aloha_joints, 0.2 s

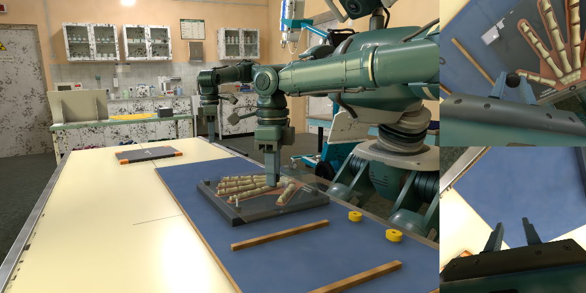R joints 98 64 -102 107 92 -85 63, 436 -315 849, 0 0 -100, 35 94 0, 40. L joints 89 35 -94 101 -92 86 20, 455 126 829, 0 1 -100, -72 -70 0, 27. Torso joints 291. Base. Camera 783 657 1034, -35 -91 -21, -93 37 -4
[1.549, 0.610, -1.634, 1.762, -1.606, 1.505, 0.352, 0.24, 1.719, 1.125, -1.782, 1.867, 1.606, -1.476, 1.093, 0.36, 0.291, 0.000, 0.000, 0.000]

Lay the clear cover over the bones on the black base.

[1.542, 0.498, -1.627, 1.740, -1.609, 1.510, 0.441, 0.16, 1.718, 1.126, -1.782, 1.868, 1.606, -1.476, 1.093, 0.36, 0.291, 0.000, 0.000, 0.000]
